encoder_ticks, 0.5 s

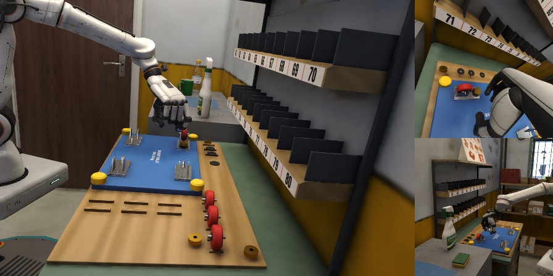R joints -42 4 105 -55 66 56, 530 299 98, -2 0 -100, 96 -26 -2, 32, tips 22 28 162, 23 102 159, 9 62 106, -14 57 94, -30 56 85. Torso joints 338. Base. Camera 888 -692 423, -20 93 -31, 96 24 12
1565,2091,3244,1427,2800,2689,32,22,28,162,23,102,159,9,62,106,-14,57,94,-30,56,85,338,0,0,2048

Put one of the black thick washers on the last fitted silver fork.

1635,2288,3036,1399,2820,2710,24,23,36,158,24,95,155,9,62,103,-14,57,92,-30,56,84,338,0,0,2048
